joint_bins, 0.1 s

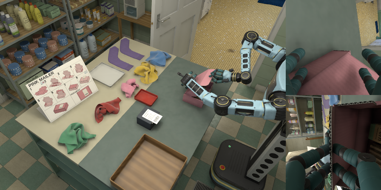R joints 100 18 -112 129 -158 100 116, 477 -18 206, 94 0 -34, -34 0 -94, 0, tips 18 -8 130, 19 4 130, -19 4 129, -19 -8 131. L joints 75 18 -83 52 -59 54 -85, 624 -15 100, 11 -75 -65, -25 -65 71, 90, tips 18 53 131, 19 -53 131, -19 -53 131, -19 53 131. Torso joints 725. Base. Camera 327 1227 1233, 34 -60 -73, -87 -50 1

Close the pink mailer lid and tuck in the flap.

127 125 123 128 122 131 132 0 128 128 128 128 128 128 128 128 128 128 128 128 128 128 128 128 128 128 128 205 128 128 128 128 128 128 128 128 128 128 128 128 128 128 128 128
